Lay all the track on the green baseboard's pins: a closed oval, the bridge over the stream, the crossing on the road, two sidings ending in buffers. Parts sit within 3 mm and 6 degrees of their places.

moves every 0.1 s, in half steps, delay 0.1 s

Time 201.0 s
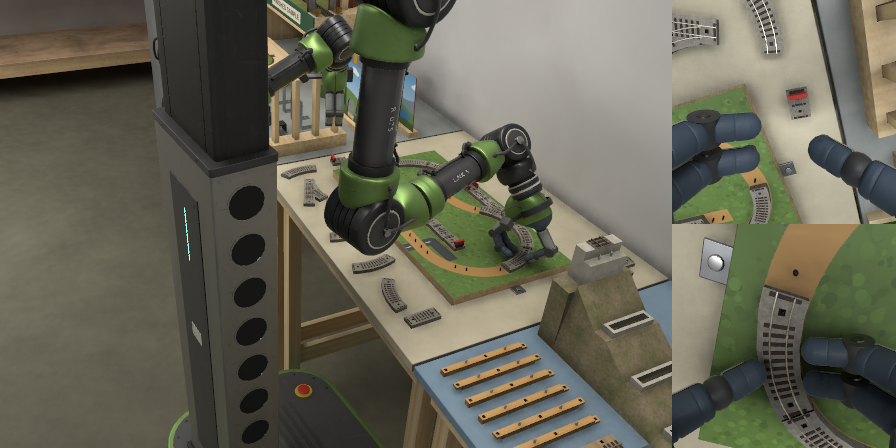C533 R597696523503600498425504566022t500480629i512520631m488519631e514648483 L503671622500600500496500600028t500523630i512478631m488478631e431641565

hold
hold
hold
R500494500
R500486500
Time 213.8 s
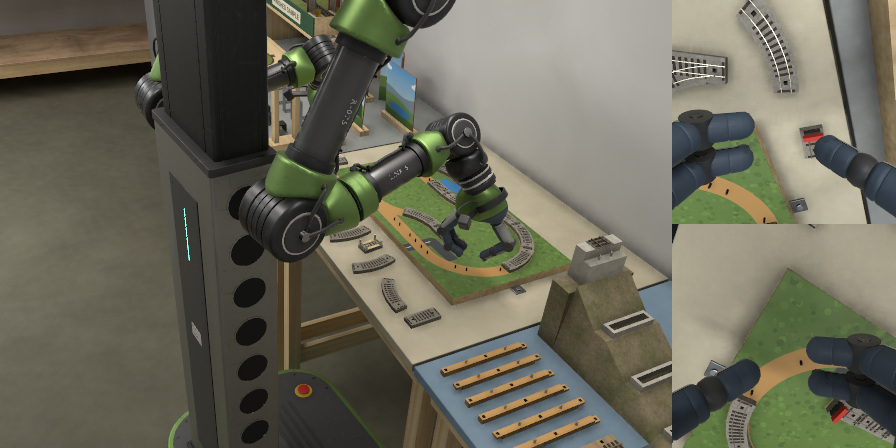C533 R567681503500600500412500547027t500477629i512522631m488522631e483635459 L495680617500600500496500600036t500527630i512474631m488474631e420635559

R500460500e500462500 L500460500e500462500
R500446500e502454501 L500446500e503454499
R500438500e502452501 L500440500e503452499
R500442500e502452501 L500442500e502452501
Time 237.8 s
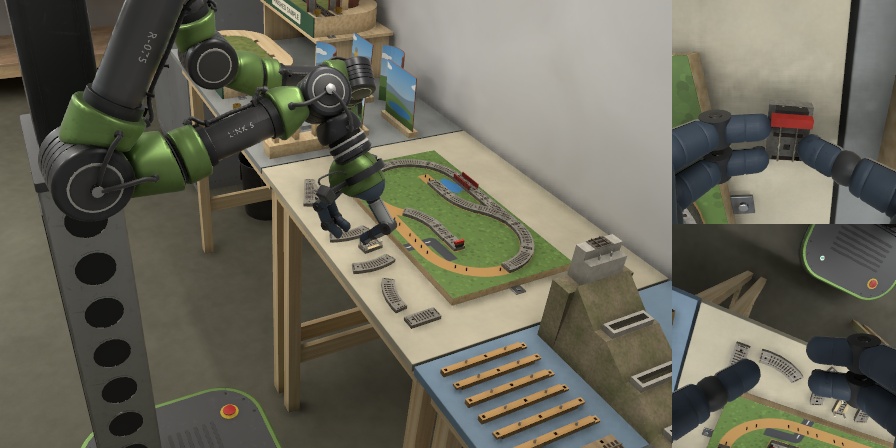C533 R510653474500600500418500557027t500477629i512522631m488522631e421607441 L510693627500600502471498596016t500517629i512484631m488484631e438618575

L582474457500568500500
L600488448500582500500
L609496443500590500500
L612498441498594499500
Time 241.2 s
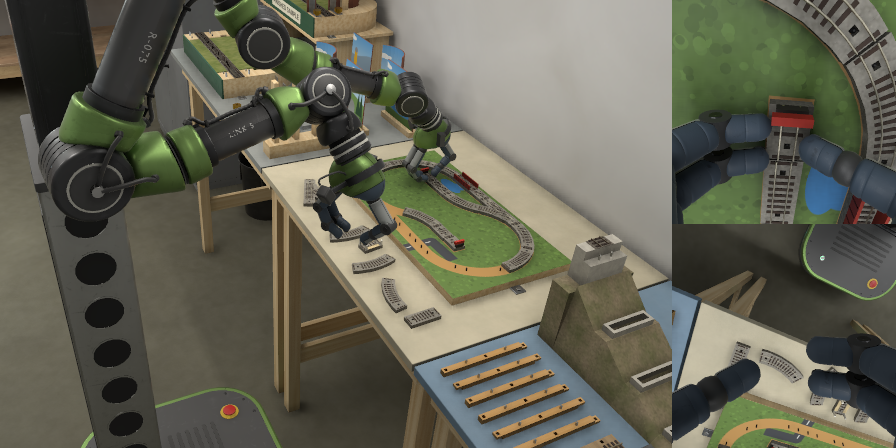C533 R510653474500600500418500557027t500477629i512522631m488522631e421607441 L560696601503600500590497544017t500518629i512484631m488484631e465607576

L497460501
L496460500
L498464499
L498476499
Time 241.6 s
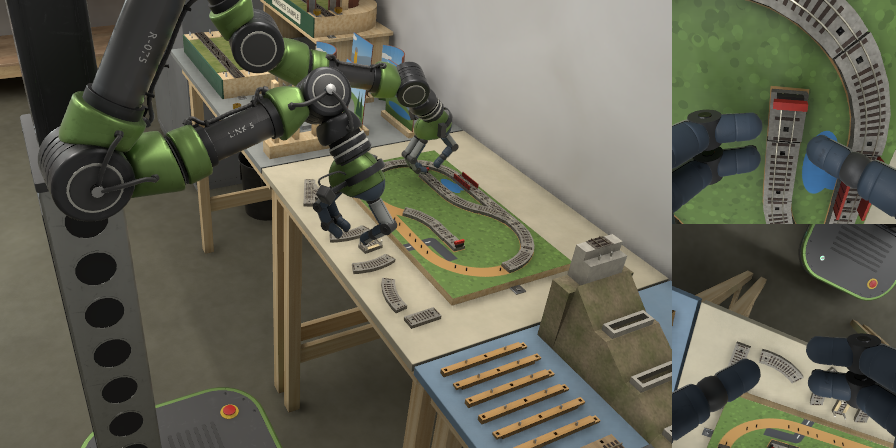C533 R510653474500600500418500557027t500477629i512522631m488522631e421607441 L560690602503600500590497544027t500522629i512479631m488478631e462608576

hold
hold
hold
L490488498500496500500t500504501i500496500m500496500
L479478497500492500500t500513504i500487503m500487503
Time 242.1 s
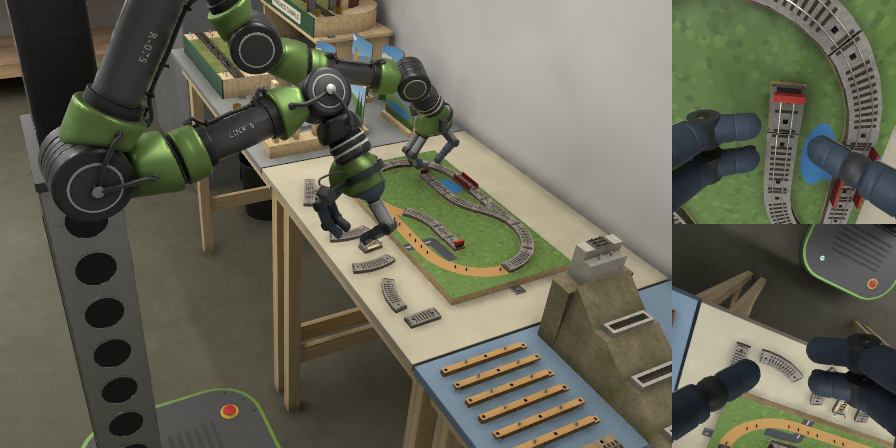C533 R510653474500600500418500557027t500477629i512522631m488522631e421607441 L560688601503600500590497544027t500523629i512478631m488478631e461609576

L465474494500486500500t500520514i500480514m500480514
L453480491500480500500t500525515i500479514m500479514
L442490488499476502500t500525511i500473511m500473511
L434496486499472502500t500525504i500477504m500477504
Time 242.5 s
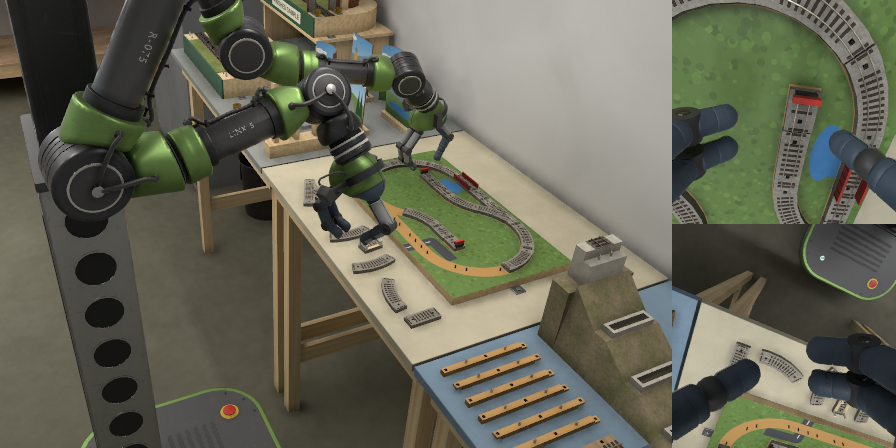C533 R510653474500600500418500557027t500477629i512522631m488522631e421607441 L556684601503600500587497549058t500538638i512463640m488463640e455612574

L429498486499470502500t500518501i500483501m500483501
L427500485500468500500i500489500m500490500
L427500485500468500500
L426500487499468502500m500497500
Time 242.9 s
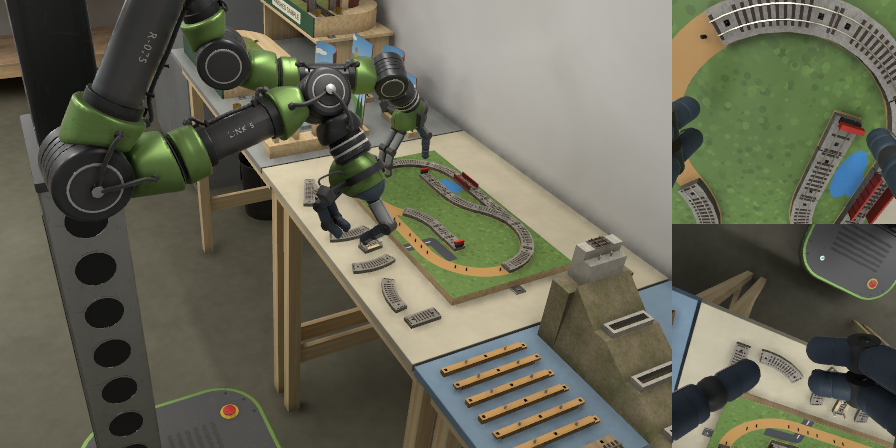C533 R510653474500600500418500557027t500477629i512522631m488522631e421607441 L544684598502600500576498564114t500567645i512436647m488436647e445616571

L426498487499470502500
L427498485499470502500
L427500485499470502500
L429500486499468502500
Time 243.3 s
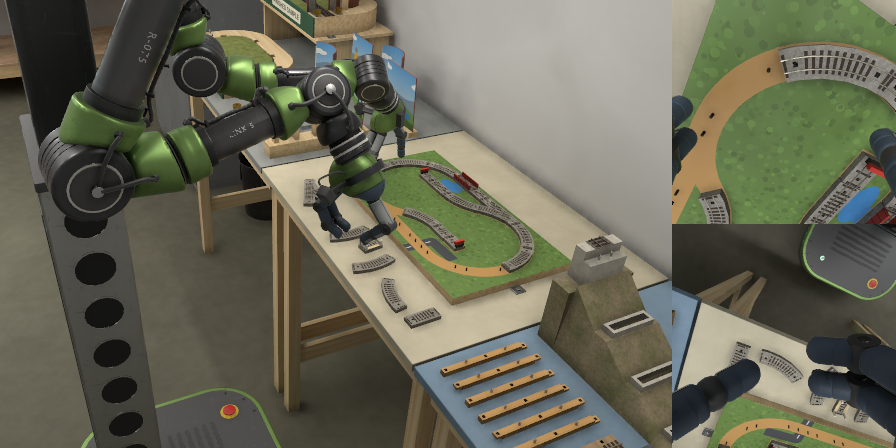C533 R510653474500600500418500557027t500477629i512522631m488522631e421607441 L531684596502600500563499578119t500568645i512432647m488433647e434619568

L428500488499468502500
L429498486500468500500
L427500485499470502500
L427500485499470502500
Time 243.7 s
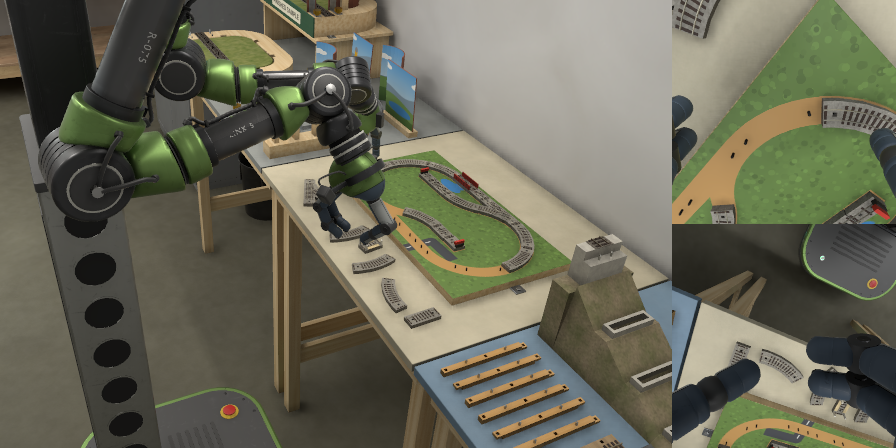C533 R510653474500600500418500557027t500477629i512522631m488522631e421607441 L519684594502600500547499588119t500568645i512432647m488433647e425621567

L426500487501468503500
L427500485501468503500
L429502486500468500500
L429508486499470502500
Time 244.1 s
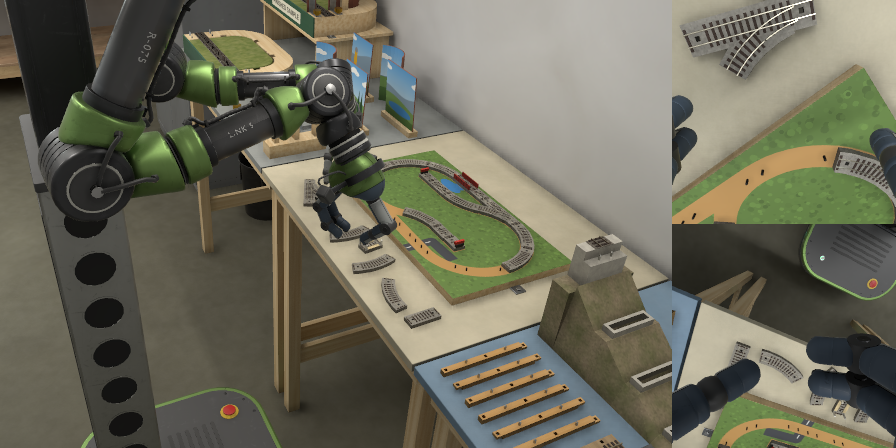C533 R510653474500600500418500557027t500477629i512522631m488522631e421607441 L506684591501600501529499596119t500568645i512432647m488433647e415621566

L434524489499472502500
L445536489499476502500
L460542492500482500500
L469536494500488500500
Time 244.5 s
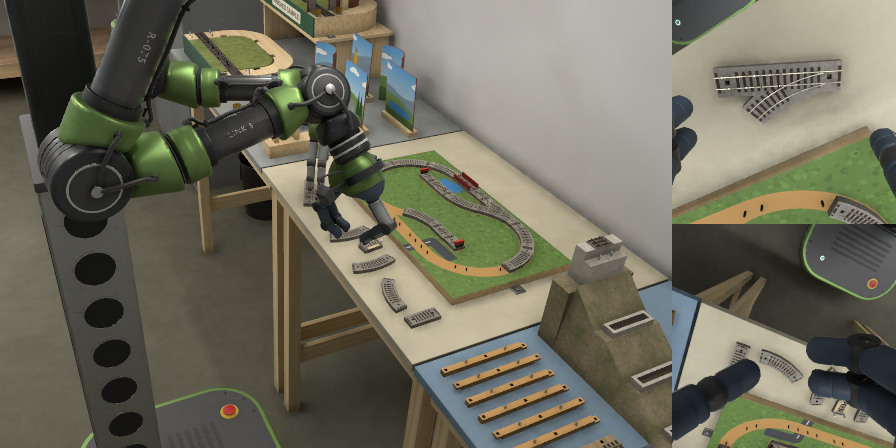C533 R510653474500600500418500557027t500477629i512522631m488522631e421607441 L495687589500600500512500599119t500568645i512432647m488433647e407621565

L484524497
L492510498
hold
hold
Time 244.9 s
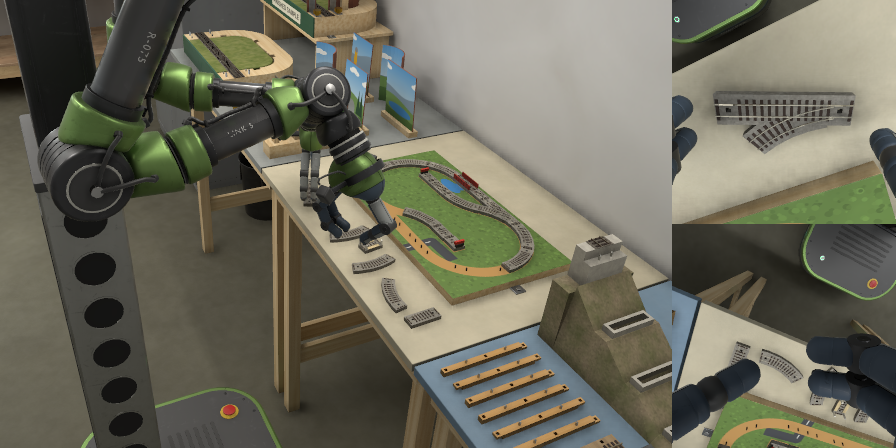C533 R510653474500600500418500557027t500477629i512522631m488522631e421607441 L491692588500600500507500600119t500568645i512432647m488433647e405620565

hold
L500512500
L500522500499498502500
L500530500
L500528500
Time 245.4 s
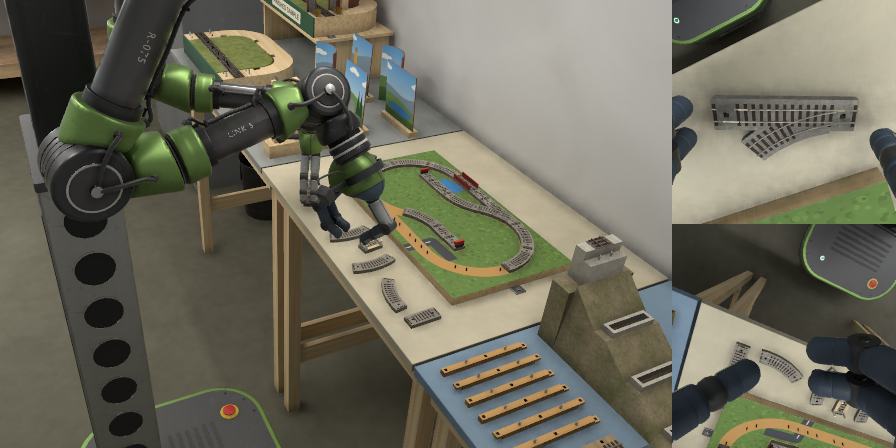C533 R510653474500600500418500557027t500477629i512522631m488522631e421607441 L491694588500600500507500600119t500568645i512432647m488433647e406621565

L500522500
L500516500
L500508500
hold
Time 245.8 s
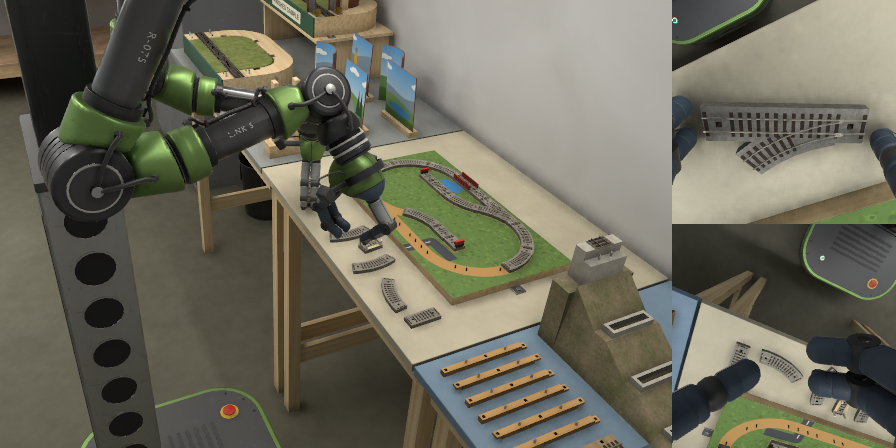C533 R510653474500600500418500557027t500477629i512522631m488522631e421607441 L491698588499600500506500600119t500568645i512432647m488433647e407621565

L498502499
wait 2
L497502501t500495500i500505500m500504500
L497504501
Lt500495500m500505500
Lt500495500i500505500m500505500
Lt500494500i500506500m500506500
Lt500494500i500506500m500506500
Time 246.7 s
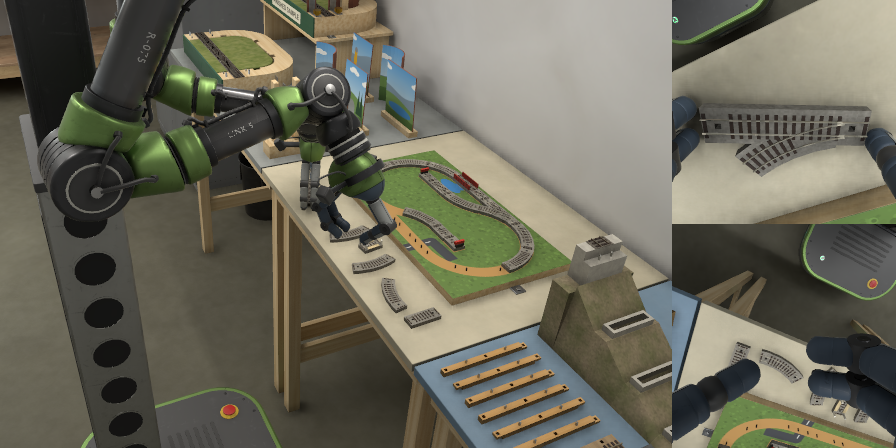C533 R510653474500600500418500557027t500477629i512522631m488522631e421607441 L491699588500600499506501600111t500564645i512435646m488435646e407621565

Lt500499501i500502501m500507501
Lm500508501
hold
L500502500t500497501i500503501m500502501
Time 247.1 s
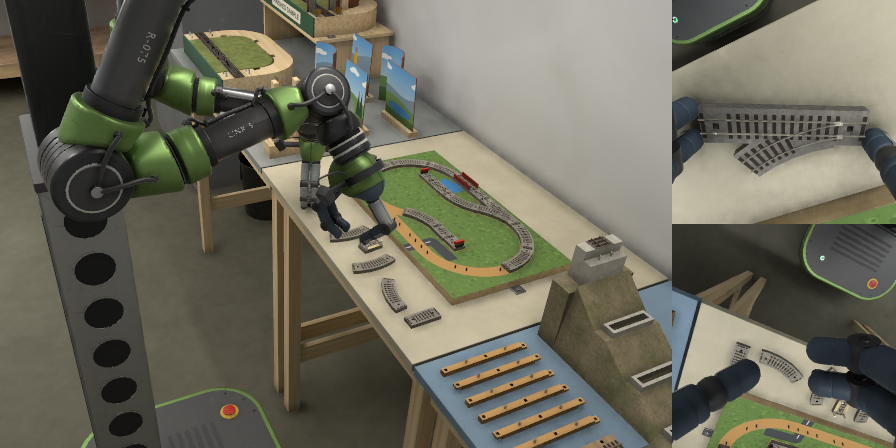C533 R510653474500600500418500557027t500477629i512522631m488522631e421607441 L491698588500600500506500600107t500562645i512437646m488439646e407621565

L500498500t500493501i500505501m500504501
L500488500
L500474500
L501456498
L512442493500496500500
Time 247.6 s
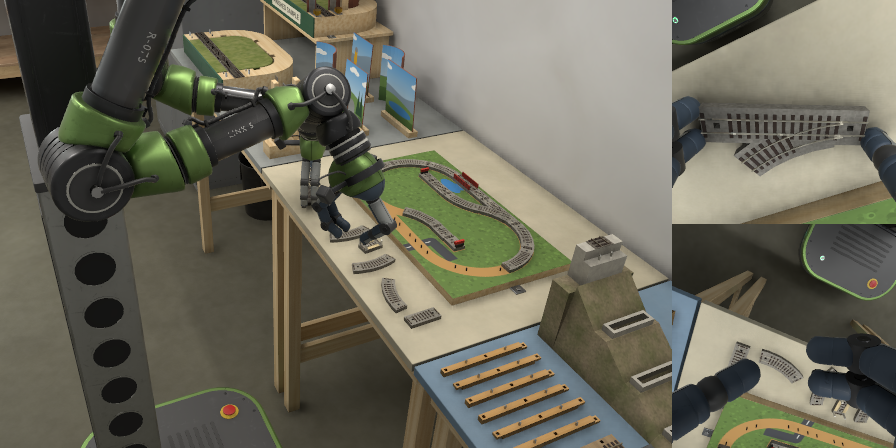C533 R510653474500600500418500557027t500477629i512522631m488522631e421607441 L492697588500600500506500600106t500561646i512438647m488440646e407621565

L527432484500492500500
L552442474500484500500
L574458462500478500500
L596478453500472500500
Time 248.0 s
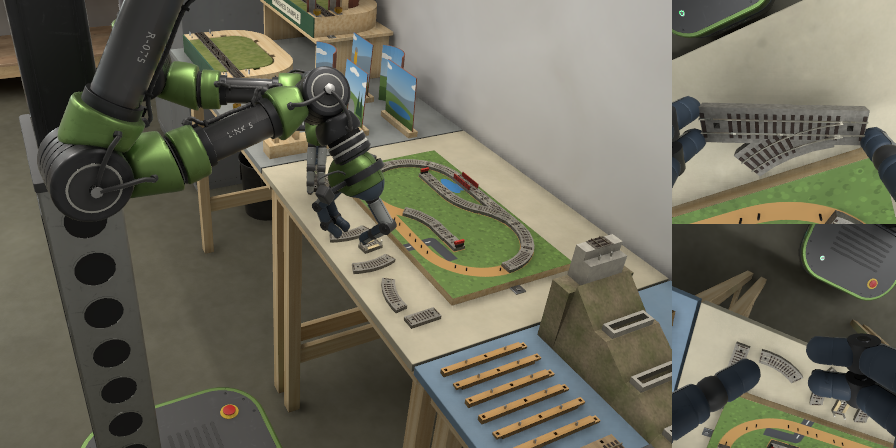C533 R510653474500600500418500557027t500477629i512522631m488522631e421607441 L496686586500600500502500600106t500561646i512438647m488440646e410621565

L610490446500470500500
L616500442500466500500
L614506441500466500500
L603516447500468500500
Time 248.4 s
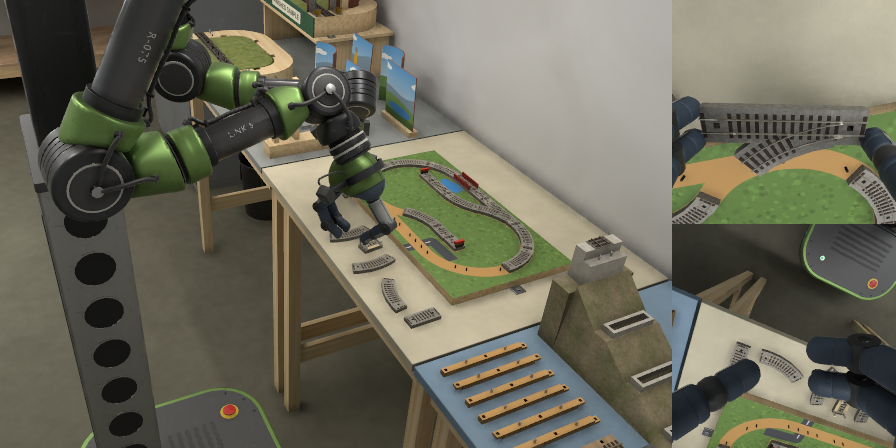C533 R510653474500600500418500557027t500477629i512522631m488522631e421607441 L511684579500600500487500599106t500561646i512438647m488440646e431620565

L588524455500474500500
L565526467500480500500
L544524477498486499500
L522514486
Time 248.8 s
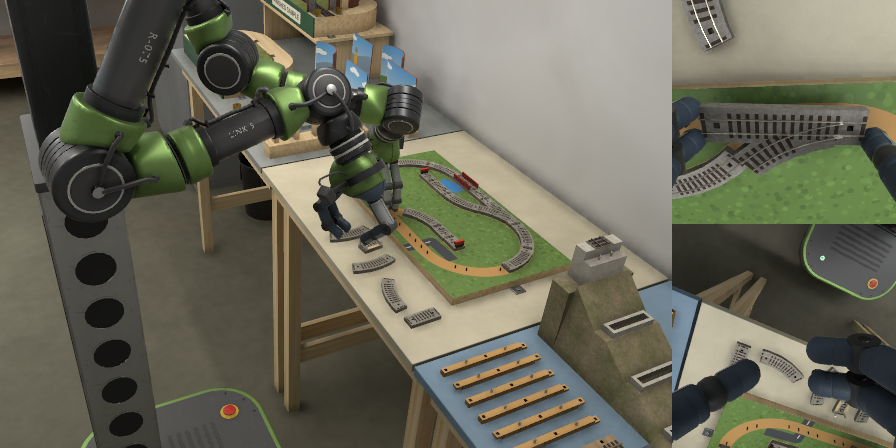C533 R510653474500600500418500557027t500477629i512522631m488522631e421607441 L530688569499600501468499595106t500561646i512438647m488440646e452614561

hold
hold
L497500501
hold
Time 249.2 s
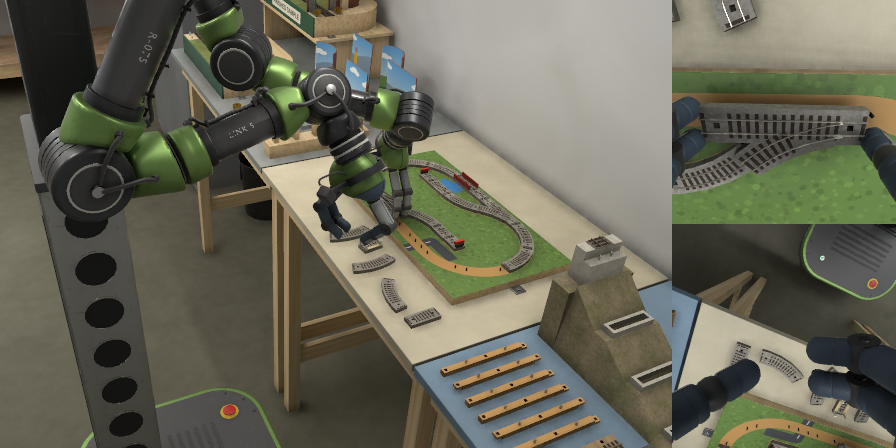C533 R510653474500600500418500557027t500477629i512522631m488522631e421607441 L533690567500600500464500593106t500561646i512438647m488440646e457612561

hold
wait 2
L497502501
L496508503500498500500
L496510503
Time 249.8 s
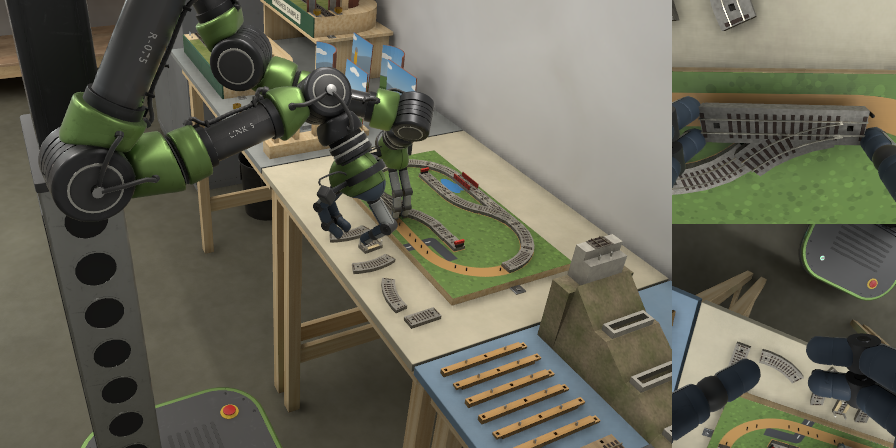C533 R510653474500600500418500557027t500477629i512522631m488522631e421607441 L534690567500600500465500594106t500561646i512438647m488440646e457612561

L497510501
L498508499
L498508499
L497508501
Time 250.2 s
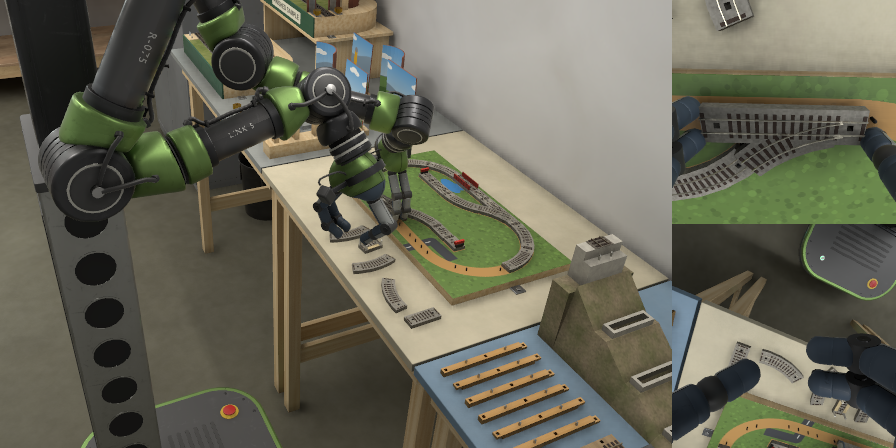C533 R510653474500600500418500557027t500477629i512522631m488522631e421607441 L533692567499600500464500593106t500561646i512438647m488440646e458611561

L497508501
hold
hold
hold
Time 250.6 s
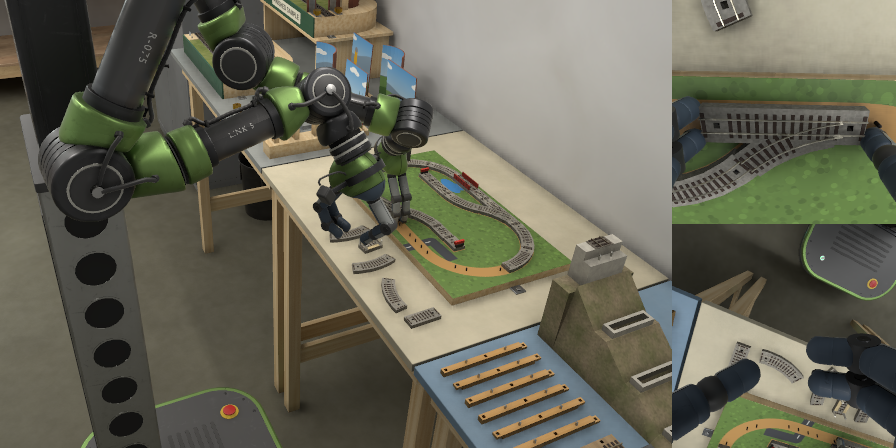C533 R510653474500600500418500557027t500477629i512522631m488522631e421607441 L533694567500600500464500593106t500561646i512438647m488440646e458611561

R505498503500504500500t500498500i500503500m500503500 L498498499t500496501i500503501m500504501
R515500505500506500500 L498496499t500499500i500501500m500501500
R529502509500512500500t500498500 L498488499t500501500i500499500m500499500
R538506509498516499500 L497480501t500502500i500498500m500498500
